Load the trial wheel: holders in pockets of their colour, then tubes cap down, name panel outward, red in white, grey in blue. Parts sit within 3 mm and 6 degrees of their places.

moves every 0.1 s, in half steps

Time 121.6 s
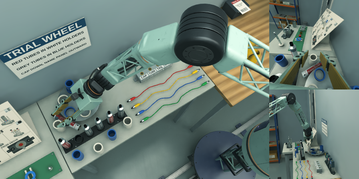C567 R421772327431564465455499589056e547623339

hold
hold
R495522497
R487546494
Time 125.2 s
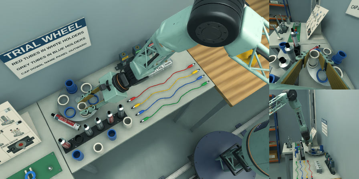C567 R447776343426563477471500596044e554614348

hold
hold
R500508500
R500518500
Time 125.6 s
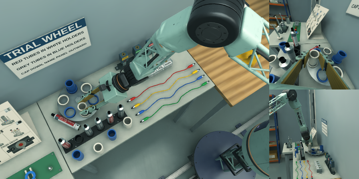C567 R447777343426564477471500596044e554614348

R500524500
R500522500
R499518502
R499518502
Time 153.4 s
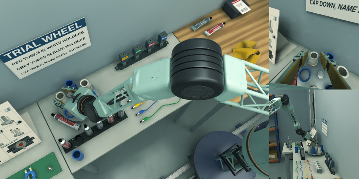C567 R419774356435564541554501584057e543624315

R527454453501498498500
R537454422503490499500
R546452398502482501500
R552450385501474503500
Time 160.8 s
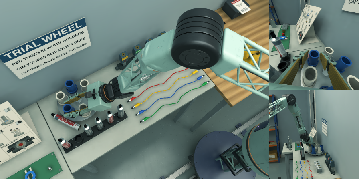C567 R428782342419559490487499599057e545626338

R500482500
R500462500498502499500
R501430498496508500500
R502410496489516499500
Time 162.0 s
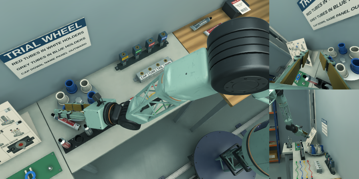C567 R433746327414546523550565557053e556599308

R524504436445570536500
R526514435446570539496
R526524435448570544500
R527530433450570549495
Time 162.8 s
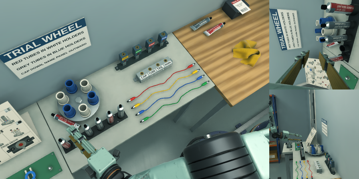C567 R444756302433526569495592461045e548624260

R528560445465560570500
R528562449470558572500
R529566458476554575500
R527566466480550575500
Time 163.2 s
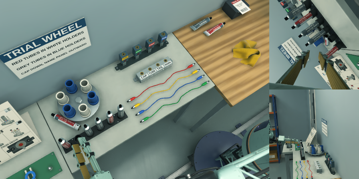C567 R449769292455515588437564457045e544651242

R525568481485546575500
R521568492491542575500
R518566513495536571500
R515560534500532564500
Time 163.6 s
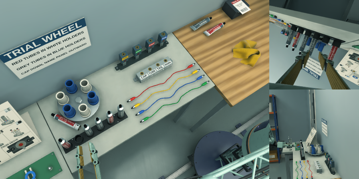C567 R454782292479505598404520479045e541683238

R511544543503522550500
R504530537505512531500
R502512523504504515500
R499504511
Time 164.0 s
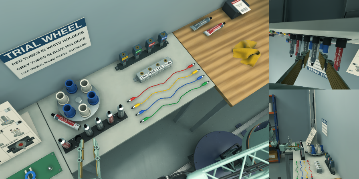C567 R455787298489500599401500489045e540701243

hold
hold
R497504516500498500500
R494508535
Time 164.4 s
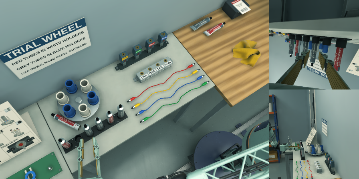C567 R454787300488500599401500488045e539700244

R491514556
R492516563
R494514555
R496508536
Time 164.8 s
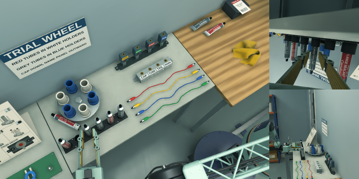C567 R453790311488500599401500488045e537701251

R499504517
hold
hold
R499500497500500500484
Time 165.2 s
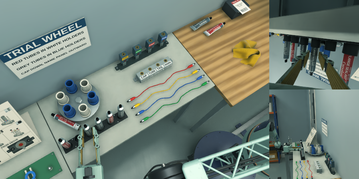C567 R453791313488500599401500488045e536701252

hold
hold
hold
hold
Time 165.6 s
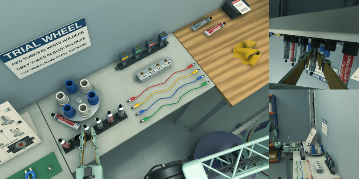C567 R453791312488500599401500488030e536701252

R500500500500500500497
hold
R500500500500500500496
R500500500500500500509
R500496500500500500490
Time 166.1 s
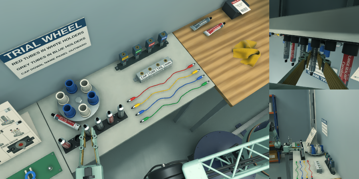C567 R453791312488500599401500488029e536701252

R500480500500500500509
R500460500
R501436498498500499500
R500416496498498495500
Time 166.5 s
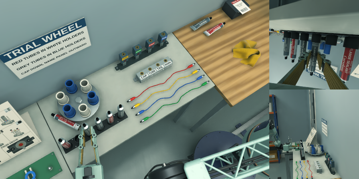C567 R453783312486499599401500486029e536693252

R501394489501494485500
R502378486504490473500
R505374489508484464500
R504376495509482458500
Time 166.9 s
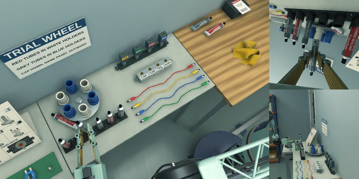C567 R453760310476500597404517477029e539664250

R504386506516476448500
R505396513521472441500
R503414526531466435500
R504430537537462431500
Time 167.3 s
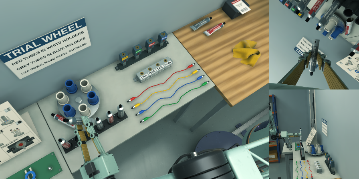C567 R454739312455500589427557463029e545635254

R504450548544460430500
R504468553550458433500
R504486557554456437500
R502500561559456441500
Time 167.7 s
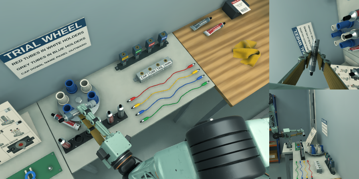C567 R455731323430500572475593475029e548618270

R503510563562456448500
R501516563566458454500
R502522561567458461500
R502528561567456465500
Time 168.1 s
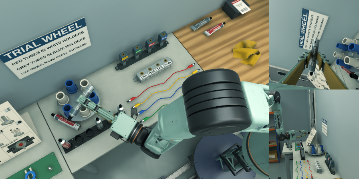C567 R456734335413501549511598518029e546617294

R502532561566456472500
R501534558566458478500
R502536556566458482500
R502538556569458486500
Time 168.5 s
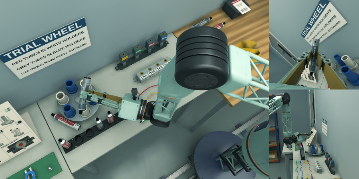C567 R457741346403500525517575564029e544622324

R502540556571456490500
R502544556573454495500
R502540552573454499500
R503536546573454504500
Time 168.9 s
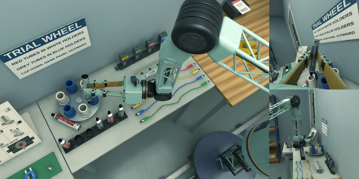C567 R457749356400500497497532595029e549632356

R502530532562462505500
R500524520538474505500
R498516508517488501500
R498508504506496501500
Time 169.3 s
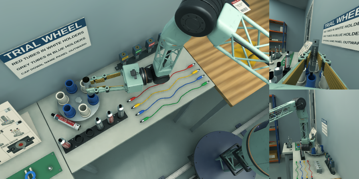C567 R458754361403500477477501597029e554637373

R499502502503500499500
hold
R498500499
hold
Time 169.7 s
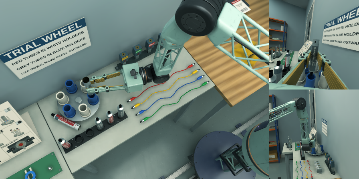C567 R458754361403501477477500597029e554637373

hold
R498500499
hold
hold
hold
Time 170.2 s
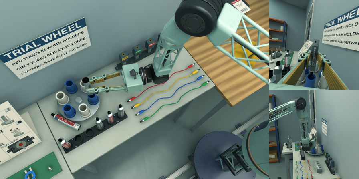C567 R457754361403500477477500597029e554637373

R500514500
R500528500
R500540500
R502544501
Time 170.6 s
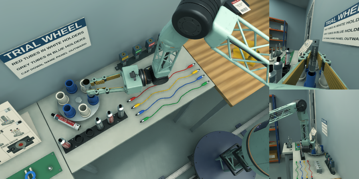C567 R457760361403500477477500597029e553641373

R502550501
R500554500
R500552500
R500548500
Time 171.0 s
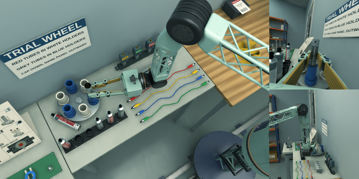C567 R458771361403500477477500597029e550652375

R500538500
R500528500
hold
R500504500
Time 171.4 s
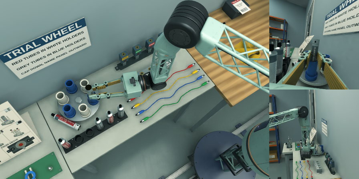C567 R457775361403500477477500597029e549658375

hold
hold
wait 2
R500500500500500500515
hold
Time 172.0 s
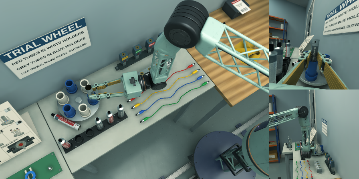C567 R457775361403500477477500597029e549657375

hold
hold
hold
hold
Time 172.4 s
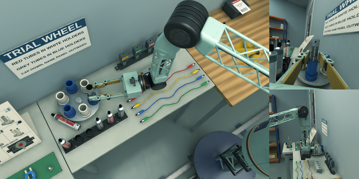C567 R457775361403500477477500597044e549657375

hold
hold
hold
hold
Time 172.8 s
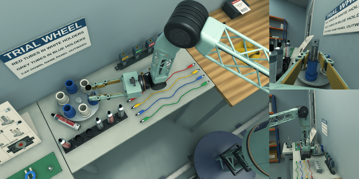C567 R457775361403500477477500597044e549657375

hold
R518494504
R536488508
R546478511
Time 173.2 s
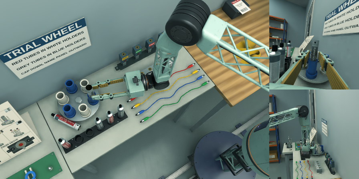C567 R462774362402501478478500598044e550656377

R539466507500502500500
R530438497499512502500
R526414482499522502500
R526410459499532502500
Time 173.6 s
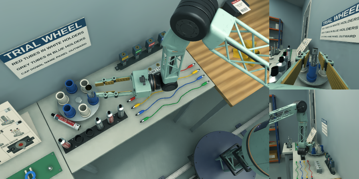C567 R469760360401501488488501599044e552644373

R531424444499538502500
R532448438501540503500
R532466438501538503500
R530482441500536504500
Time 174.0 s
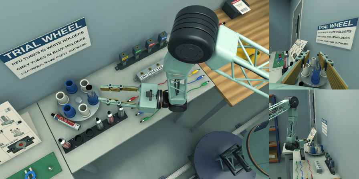C567 R476751348401502512512501599044e545632346

R527490442500536504500
R526498441503536504500
R527506442503536504500
R527512442501538503500
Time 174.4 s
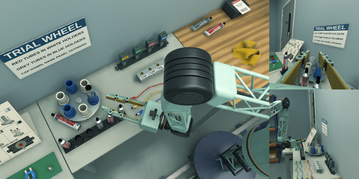C567 R481751337405501533533500595044e539633314

R526520441501538503500
R526524441501540503500
R526534439501542503500
R526544439500544500500
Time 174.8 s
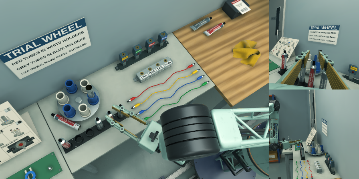C567 R486756325416499554554500584044e538639280

R525564439500548500500
R522588444500552500500
R513608458498550499500
R503614479496542498500
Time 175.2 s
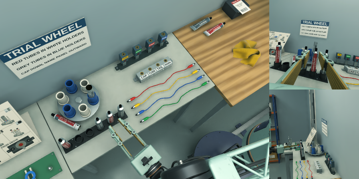C567 R490775316438498578578500562044e540655251

R496598500496530498500
R493570510497516496500
R493536510497506496500
R497514507
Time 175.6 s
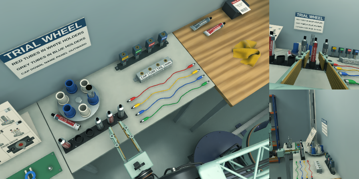C567 R489787317448498585585500552044e539670247

R499502502496498498500
hold
hold
hold
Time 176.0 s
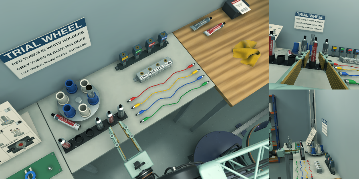C567 R489787317447500585585500553044e539669248

hold
hold
hold
hold
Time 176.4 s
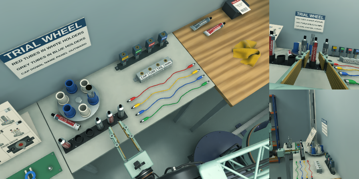C567 R489787317447500585585500553044e539669248

hold
hold
hold
hold
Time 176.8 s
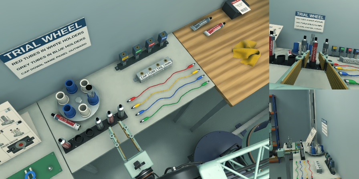C567 R489787317447500585585500553044e539669248

R497502501
R490504513
R481508526
R471512546
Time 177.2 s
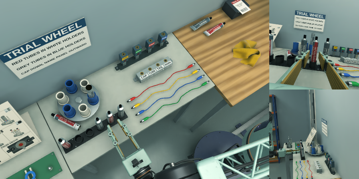C567 R486788321448500585585500552044e538670250

R468516553
R471514548
R481510531
R491504514
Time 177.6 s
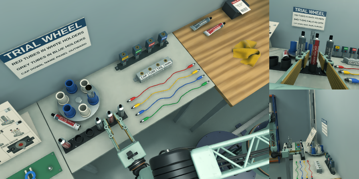C567 R481790329448499585585500552044e535673259

hold
hold
R500500500498498499484
R500500500
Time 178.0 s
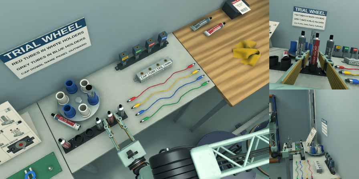C567 R481791330447500585585500553044e534673260

R500500500500500500500
hold
hold
hold
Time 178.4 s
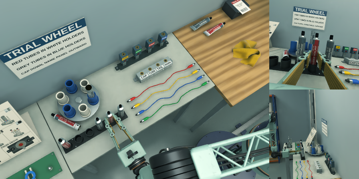C567 R481790330447500585585500553029e534673260

hold
hold
hold
R500482500
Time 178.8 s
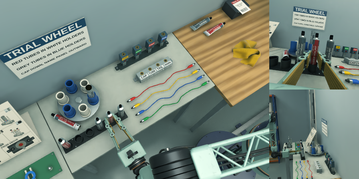C567 R481790330447500585585500553029e534673260

R500462500
R500444500
R502436496499500502500
R511436481494502508500
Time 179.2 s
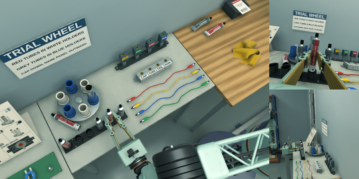C567 R481779329446500584584501554029e536663261

R520434463488504521500
R524422445477508540500
R522410440467512560500
R508410451460516574500
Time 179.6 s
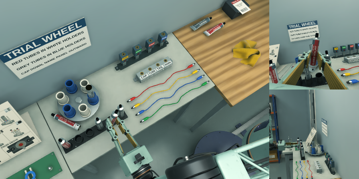C567 R486763318450501586580537547029e542647252

R489426468457518581500
R469446490456518588500
R461458504460516589500
R453472515463514588500
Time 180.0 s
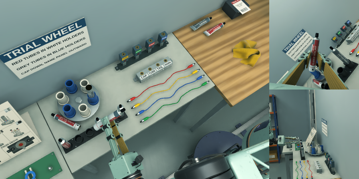C567 R479752317460501592545587519029e545638250

R449480524464512589500
R445486527468512591500
R440492533470512592500
R437498539472510593500
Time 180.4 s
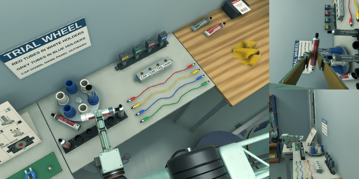C567 R468749323471500596482598494029e542642256

R438500542474508592500
R437506543476508593500
R435508544478508594500
R437512545480508594500
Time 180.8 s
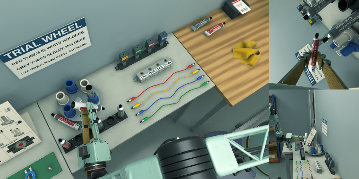C567 R455750332481500598424564485029e537651264

R440514542482508593500
R450514536487508589500
R462512529491506580500
R479514517494502555500
